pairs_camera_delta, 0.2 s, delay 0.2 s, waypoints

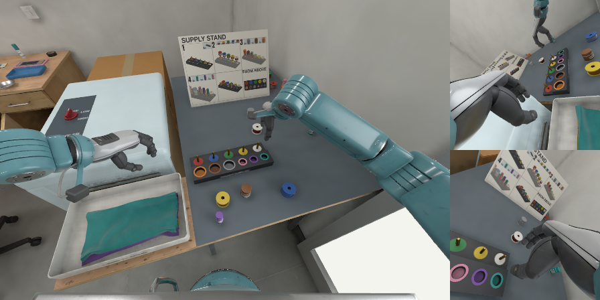R 138 -68 574, 0 64 77, 4 -77 64, 52, tips 15 14 124, 21 81 125, 4 81 125. L -218 26 459, 14 46 88, -55 77 -32, 32, tips 15 -23 124, 21 -70 125, 4 -70 125. Base. Head 0 50. Camera 518, 0 -64 -77

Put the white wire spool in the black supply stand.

R: position x=+1 y=-22 z=+30 rotation rx=+0.3 ry=-2.9 rz=-3.5 grip=+12 thumb thumb_x=+0 thumb_y=-5 thumb_z=+0 index index_x=+0 index_y=+6 index_z=+0 middle middle_x=+0 middle_y=+6 middle_z=+0 | L: position x=+0 y=+0 z=+0 grip=-1 thumb thumb_x=+0 thumb_y=+1 thumb_z=+0 index index_x=-1 index_y=-1 index_z=+0 middle middle_x=+0 middle_y=+0 middle_z=+0 | base forward=+0 left=+0 turn_left=+0.0 | head pan=-0.1 tilt=+0.0
